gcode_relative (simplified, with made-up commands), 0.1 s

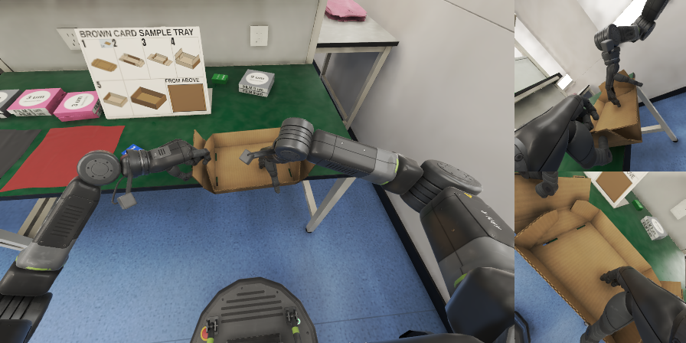R 475 -86 30, -21 -5 -98, 94 25 -21, 96, tips 15 -13 123, 21 104 125, 4 108 125, -12 107 122, -28 105 102. L 480 111 87, 21 -46 -86, -36 79 -50, 19, tips 17 -23 107, 17 -71 108, 6 -44 74, -10 -40 66, -22 -39 60. Base. Head -6 46. Camera 148 -7 528, 57 -7 -82, -10 -99 2

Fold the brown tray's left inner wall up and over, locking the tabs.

T1 G91 G1 X0.0 Y0.0 Z0.0 A0.0 B0.0 C0.0 S88.7
T2 G91 G1 X0.2 Y-2.3 Z1.3 A0.0 B0.0 C0.0 S17.4
